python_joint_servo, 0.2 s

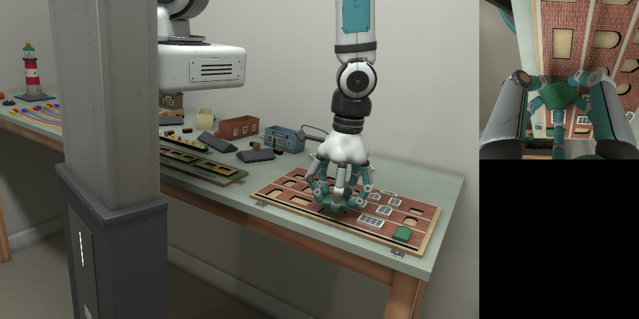R joints 51 40 130 -1 10 -14, 289 -283 898, -1 0 -100, 81 -58 0, 55, tips 0 -35 147, 35 -11 146, 21 30 147, -21 28 146, -35 -12 146. Torso joints 829. Base. Camera -349 -705 1244, 61 71 -35, 77 -63 6
arm.servo_j([0.890, 0.697, 2.273, -0.022, 0.174, -0.245])
arm.gripper.move(0.055)
arm.move_thumb(0.000, -0.035, 0.147)
arm.move_index(0.035, -0.011, 0.146)
arm.move_middle(0.021, 0.030, 0.147)
arm.move_ring(-0.021, 0.028, 0.146)
arm.move_little(-0.035, -0.012, 0.146)
torso.move(0.829)
base.move(0.000, 0.000, 0.000)

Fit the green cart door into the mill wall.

arm.servo_j([0.891, 0.705, 2.270, -0.019, 0.170, -0.006])
arm.gripper.move(0.040)
arm.move_thumb(0.000, -0.031, 0.146)
arm.move_index(0.031, -0.010, 0.145)
arm.move_middle(0.018, 0.025, 0.145)
arm.move_ring(-0.019, 0.025, 0.145)
arm.move_little(-0.030, -0.011, 0.145)
